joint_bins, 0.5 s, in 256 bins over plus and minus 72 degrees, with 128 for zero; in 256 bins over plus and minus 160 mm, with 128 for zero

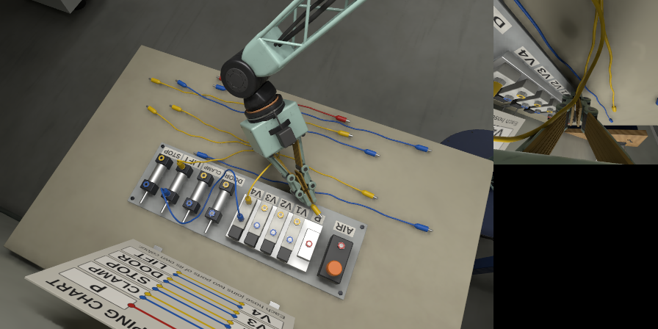R joints -27 64 75 39 73 36, 668 562 36, -60 37 -71, -52 -85 0, 2. Torso joints 145. Camera 647 814 839, 22 -31 -92, -90 -42 -8

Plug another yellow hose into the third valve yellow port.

128 128 128 128 128 128 31 128
